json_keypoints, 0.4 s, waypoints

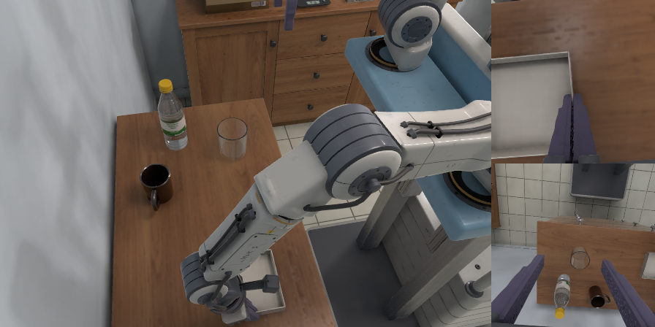R 549 -219 383, 0 0 -100, 0 100 0, 80. L 704 265 20, -33 1 -95, 0 100 1, 1. Camera 767 491 813, -12 -60 -79, -98 19 1
{"right": {"points": [549.5, -219.1, 502.9, 549.5, -269.1, 382.9, 549.5, -169.1, 382.9]}, "left": {"points": [742.9, 264.7, 133.1, 703.9, 275.9, 19.7, 703.8, 255.0, 19.6]}}

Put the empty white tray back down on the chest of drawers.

{"right": {"points": [549.4, -219.2, 503.0, 549.4, -269.2, 383.0, 549.4, -169.2, 383.0]}, "left": {"points": [742.9, 264.5, 133.1, 703.8, 293.3, 19.9, 703.7, 237.4, 19.5]}}
